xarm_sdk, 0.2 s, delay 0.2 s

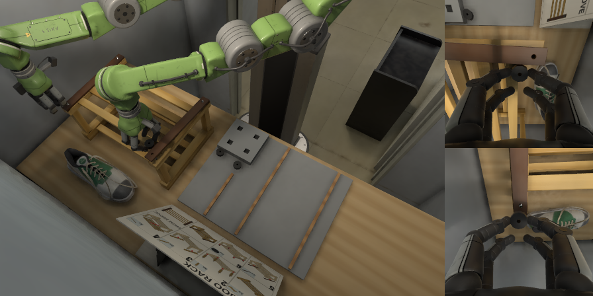R 637 -453 234, 0 0 -100, -1 100 0, 24, tips 18 -20 147, 18 21 147, -18 15 146, -18 -15 146. L 571 -124 219, 1 1 -100, 100 1 1, 25, tips 18 21 147, 18 -20 147, -18 -15 145, -18 16 146. Base. Camera 822 372 1024, -38 -31 -87, -57 82 -4
right.set_servo_cartesian([636.9, -452.8, 233.9, -180.0, 0.2, -179.5])
right.set_gripper_position(164)
right.move_thumb(18.4, -19.8, 147.2)
right.move_index(18.4, 20.6, 146.6)
right.move_middle(-18.4, 15.3, 145.8)
right.move_ring(-18.4, -15.1, 145.8)
left.set_servo_cartesian([571.2, -123.7, 219.3, 179.6, -0.5, 90.4])
left.set_gripper_position(169)
left.move_thumb(18.4, 21.4, 146.6)
left.move_index(18.4, -19.8, 146.9)
left.move_middle(-18.4, -14.7, 145.4)
left.move_ring(-18.4, 16.3, 145.7)
base.move(0.0, 0.0, 0.0)

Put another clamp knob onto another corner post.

right.set_servo_cartesian([636.5, -453.3, 233.9, -180.0, 0.3, -179.5])
right.set_gripper_position(65)
right.move_thumb(18.4, -17.5, 146.2)
right.move_index(18.4, 17.6, 145.5)
right.move_middle(-18.4, 17.4, 145.5)
right.move_ring(-18.4, -17.1, 145.8)
left.set_servo_cartesian([570.4, -119.1, 218.8, 179.6, -0.5, 90.5])
left.set_gripper_position(61)
left.move_thumb(18.4, 14.3, 144.6)
left.move_index(18.4, -9.7, 143.9)
left.move_middle(-18.4, -9.6, 144.3)
left.move_ring(-18.4, 10.7, 143.8)
base.move(0.0, 0.1, 0.0)
